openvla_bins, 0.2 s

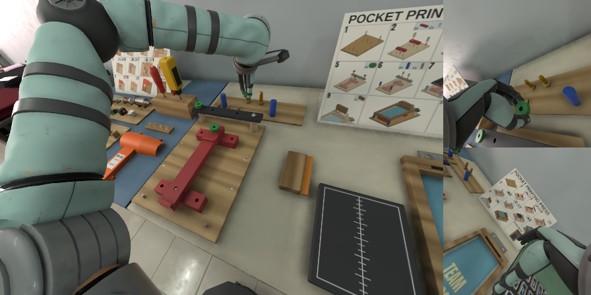R 481 -1 130, 16 67 72, 26 -73 63, 81, tips 13 -10 103, 18 89 104, 3 90 105. L 82 -177 543, 17 67 72, 22 69 -69, 22, tips 12 -21 104, 20 -56 106, 6 -55 105. Base. Head 36 35. Camera 1252, -16 -67 -72

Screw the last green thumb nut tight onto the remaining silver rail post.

128 128 128 128 128 128 255 128 128 128 128 128 128 128 128 128 132 150 105 126 118 118 22 128 128 128 128 128 128 128 128 128 128 128 128 128 128
